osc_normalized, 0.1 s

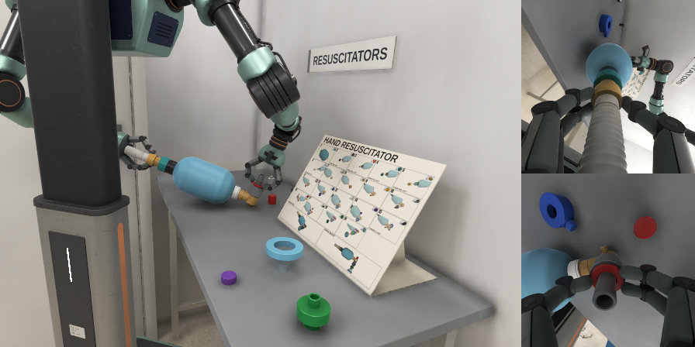R 290 -336 77, -8 36 -93, -5 -93 -36, 33, tips 0 -28 129, 12 22 130, -12 23 130. L 209 28 153, 7 -94 -33, 22 -30 93, 32, tips 0 24 145, 12 -25 146, -12 -24 145. Base. Camera -726 -608 396, 94 24 -25, 26 -96 4

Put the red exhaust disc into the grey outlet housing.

[0.001, -0.004, 0.006, 0.000, 0.000, 0.000, 0.72, 0.000, 0.000, 0.000, 0.000, 0.000, 0.000, 0.000, 0.000, 0.000, 0.000, -0.003, 0.000, 0.000, 0.000, 0.000, 0.73, 0.000, 0.000, 0.000, 0.000, 0.000, 0.000, 0.000, 0.000, 0.000, 0.000, 0.000, 0.000]
